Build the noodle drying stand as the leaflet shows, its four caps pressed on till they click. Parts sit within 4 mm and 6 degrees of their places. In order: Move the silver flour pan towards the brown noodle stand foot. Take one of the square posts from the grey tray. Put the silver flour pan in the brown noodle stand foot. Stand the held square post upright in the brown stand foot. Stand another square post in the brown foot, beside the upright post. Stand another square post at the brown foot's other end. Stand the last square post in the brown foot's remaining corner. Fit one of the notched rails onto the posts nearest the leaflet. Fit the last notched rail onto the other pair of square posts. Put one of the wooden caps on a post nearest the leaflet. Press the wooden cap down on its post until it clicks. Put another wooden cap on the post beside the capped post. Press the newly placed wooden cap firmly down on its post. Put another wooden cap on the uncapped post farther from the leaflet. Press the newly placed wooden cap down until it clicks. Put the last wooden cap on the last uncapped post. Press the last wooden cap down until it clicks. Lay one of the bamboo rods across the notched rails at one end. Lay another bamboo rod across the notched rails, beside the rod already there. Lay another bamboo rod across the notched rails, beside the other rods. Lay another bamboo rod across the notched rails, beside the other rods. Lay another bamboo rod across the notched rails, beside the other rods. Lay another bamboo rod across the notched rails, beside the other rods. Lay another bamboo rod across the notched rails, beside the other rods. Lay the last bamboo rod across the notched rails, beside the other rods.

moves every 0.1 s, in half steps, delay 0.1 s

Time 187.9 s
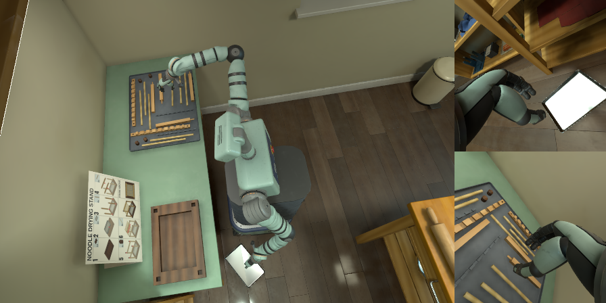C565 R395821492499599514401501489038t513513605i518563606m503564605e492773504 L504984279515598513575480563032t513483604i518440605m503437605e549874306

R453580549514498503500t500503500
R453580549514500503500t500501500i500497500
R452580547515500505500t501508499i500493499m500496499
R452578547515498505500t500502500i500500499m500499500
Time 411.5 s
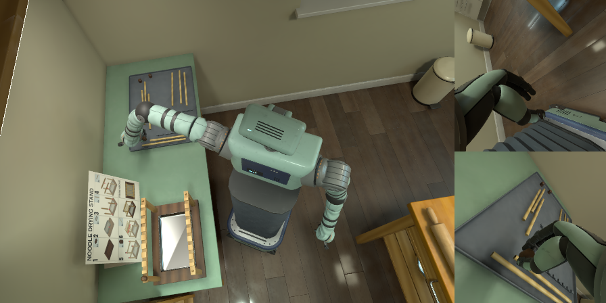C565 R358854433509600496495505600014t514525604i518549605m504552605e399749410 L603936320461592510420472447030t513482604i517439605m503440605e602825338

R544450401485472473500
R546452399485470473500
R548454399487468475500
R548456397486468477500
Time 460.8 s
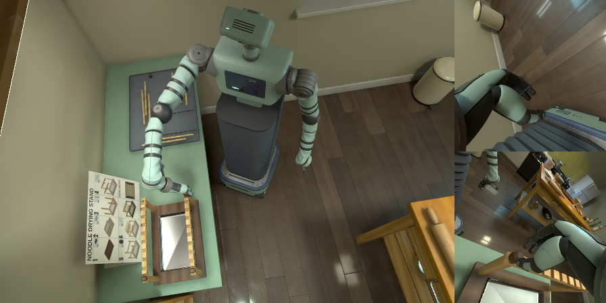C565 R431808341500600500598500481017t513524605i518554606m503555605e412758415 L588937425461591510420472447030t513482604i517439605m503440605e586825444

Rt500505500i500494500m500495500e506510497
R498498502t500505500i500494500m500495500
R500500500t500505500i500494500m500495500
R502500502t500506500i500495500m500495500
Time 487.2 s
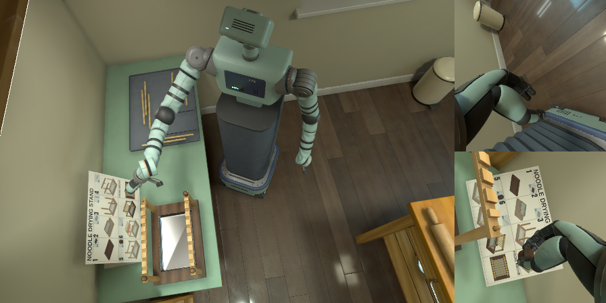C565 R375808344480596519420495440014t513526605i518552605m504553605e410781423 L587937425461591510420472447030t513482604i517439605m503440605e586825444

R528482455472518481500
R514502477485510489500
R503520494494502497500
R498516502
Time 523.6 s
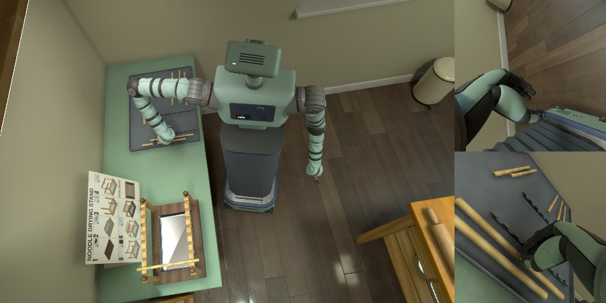C565 R393868445500600500487500599010t513529604i518551605m503553605e378763453 L597936409460591500436472429030t513482604i517439605m503440605e591825427

hold
Rt500499500
hold
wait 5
R500504500
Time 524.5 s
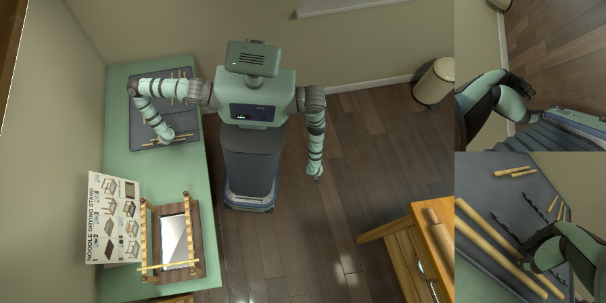C565 R393868445500600500487500599016t512524604i518553606m503553605e378763453 L597936409460591500436472429030t513482604i517439605m503440605e591825427

R500510500
R502510500
R502506500
R500504498
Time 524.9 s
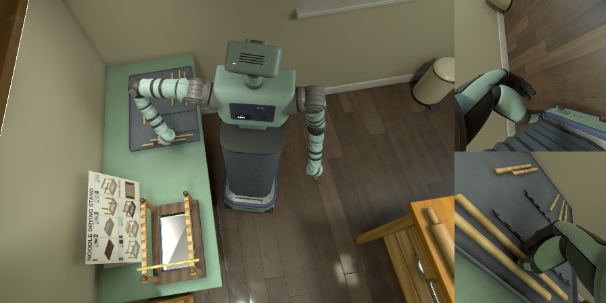C565 R393871445501600500488500599016t512524604i518553606m503553605e379765453 L597936409460591500436472429030t513482604i517439605m503440605e591825427

R500504498m500501500
R500504500m501502501
Rm501503501
Ri499501499m502505501
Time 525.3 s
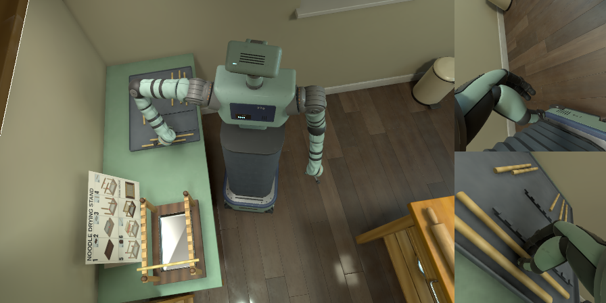C565 R393871445500600500488500599016t512524604i518553606m503552605e379766453 L598937409460591500436472429030t513482604i517439605m503440605e591825427

Rm501506501
Ri499502499m501506502
Rt500502501i500499501m499498501
R496500500t500504500i501498501m499496500
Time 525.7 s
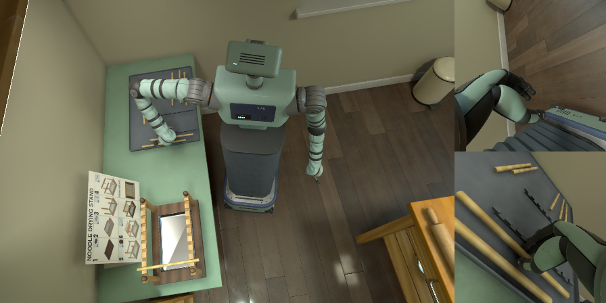C565 R394871445500600500488500599016t513525604i517553604m504554605e379766453 L598937409459591500436472429030t513482604i517439605m503440605e591825427

Rt500505500m500495500
R496502500t501507500i500495500m500494500
Ri500495500m500495500
Rt501508499i500495500m500494500
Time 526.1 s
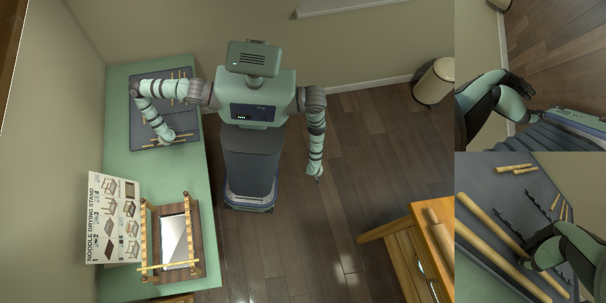C565 R393871445500600500488500599011t511526605i518550606m503549606e379766453 L598937409459591500436472429030t513482604i517439605m503440605e591825427

Rt501504499i500494500m500500499
Rt502508498i500498499m500498499
Rt502513497i499496498m501497498
Rt503517495i499494497m501496499
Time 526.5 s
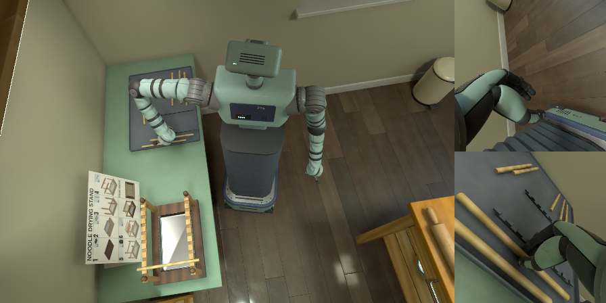C565 R393871445500600500487501599009t511526606i518547606m503547605e379766453 L597937409460591500436472429030t513482604i517439605m503440605e591825427

Rt503517495m501496498
Rt503517495i500493497
R498502502m500495498
R498498502
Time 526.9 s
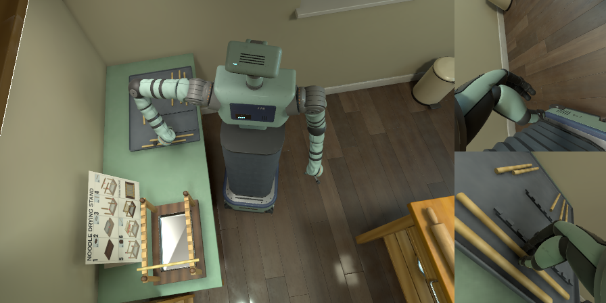C565 R393871445500600499487501599007t511527605i518547605m504547605e379766453 L597937409459591500436472429030t513482604i517439605m503440605e591825427

R498492502
R500480502
R502466500
R502452498
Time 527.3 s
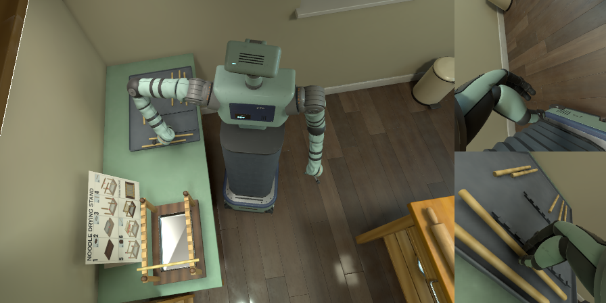C565 R393868445500600500487500599007t512528605i518547605m504547606e379764453 L597936409460592500436472429030t513482604i517439605m503440605e591825427

R502448498
R502466498
hold
R502496500
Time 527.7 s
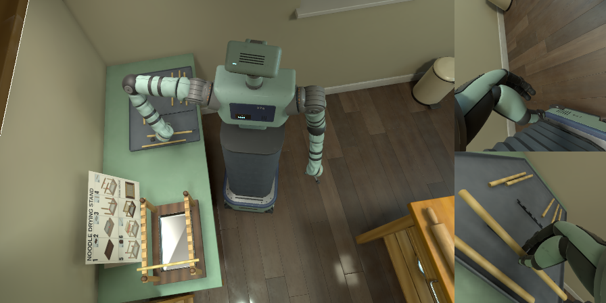C565 R393860445500600500487500599007t512528605i518547605m504547606e377754450 L597937409460591500436472429030t513482604i517439605m503440605e591825427

hold
R502494496500502500500
R504478476500512500500
R507458453500522500500
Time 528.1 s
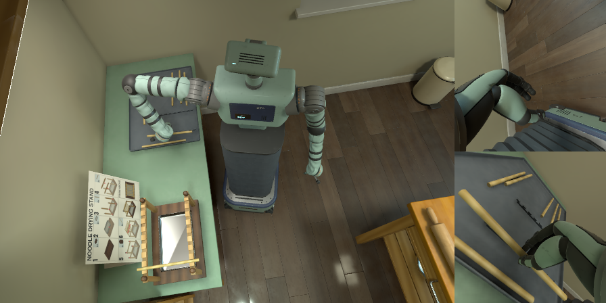C565 R393860444500600500490500599007t512528605i518547605m504547606e377754450 L597936409460591500436472429030t513482604i517439605m503440605e591825427

R510442435500532500500
R512434418500542500500
R513432406500548498500
R512432402500552498500
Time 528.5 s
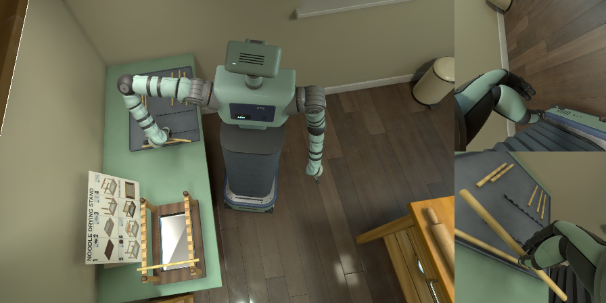C565 R395847429500600499517501599007t512528605i518547605m504547606e376745443 L597936409460591500436472429030t513482604i517439605m503440605e591825427

R514436398500554498500
R516438396498554498500
R516440394498554500500
R516442394498556500500
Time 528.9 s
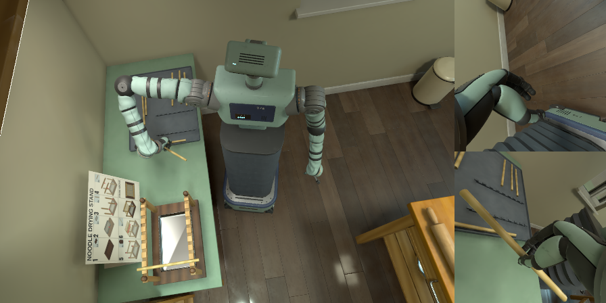C565 R398833406499600499555502584007t512528605i518547605m504547606e376741438 L597936409460591500436472429030t513482604i517439605m503440605e591825427

R515446392498558498500
R515448390498558498500
R515450388498558498500
R515454388498558500500
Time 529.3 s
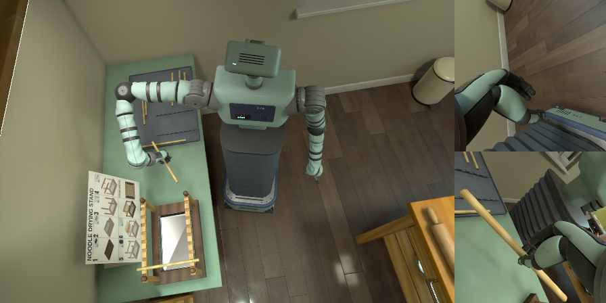C565 R401822382499600498585502553007t512528605i518547605m504547606e375746433 L597936409460591500436472429030t513482604i517439605m503440605e591825427

R517456388498558500500
R517458386498560500500
R517460386498560500500
R519464386496560500500
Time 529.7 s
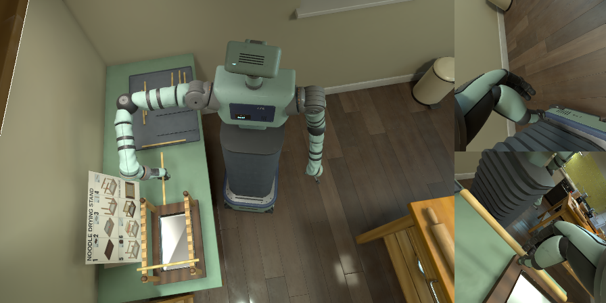C565 R404813358498600499599502511007t512528605i518547605m504547606e375754424 L597936409460591500436472429030t513482604i517439605m503440605e591825427

R518468384496562500500
R517470384496562500500
R516474382496562500500
R518478382496564500500
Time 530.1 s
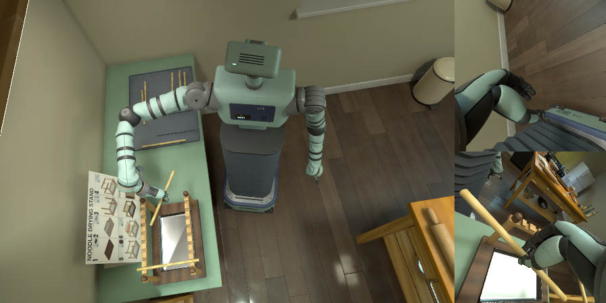C565 R407806332497600499594502465007t512528605i518547605m504547606e378759411 L597936409460592500436472429030t513482604i517439605m503440605e591825427

R518480382496564500500
R518484382494564503500
R518488382494562503500
R518494382496562502500
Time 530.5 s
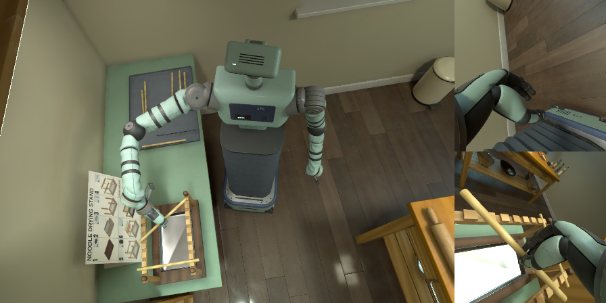C565 R411803306497600500567502426007t512528605i518547605m504547606e384761395 L597936409460592500436472429030t513482604i517439605m503440605e591825427

R519500386496562502500
R518506394494558503500
R513508410494548503500
R511510431496538502500
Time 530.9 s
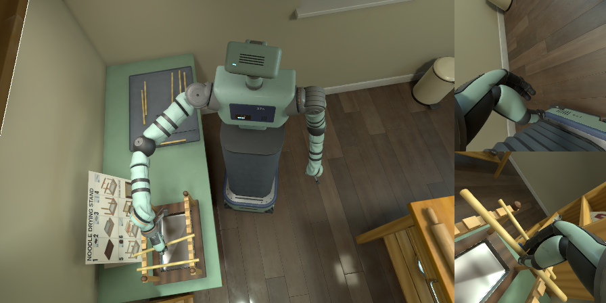C565 R414804281497600501529501404007t512528605i518547605m504547606e397761377 L597937409460591500436472429030t513482604i517439605m503440605e591825427

R506520463496522502500t501515495m500494497
R503528490
R500520502498502502500
hold
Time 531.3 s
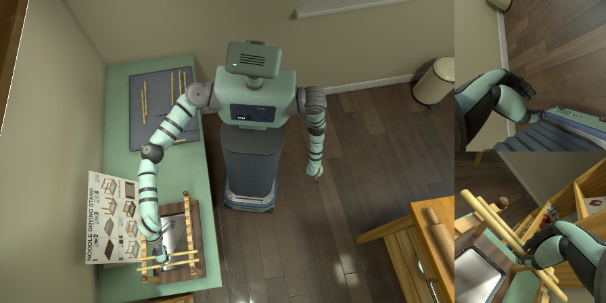C565 R415809274497600500516500401007t512528605i518547605m503547606e405763370 L597937409460591500436472429030t513482604i517439605m503440605e591825427

hold
hold
hold
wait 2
R498496504
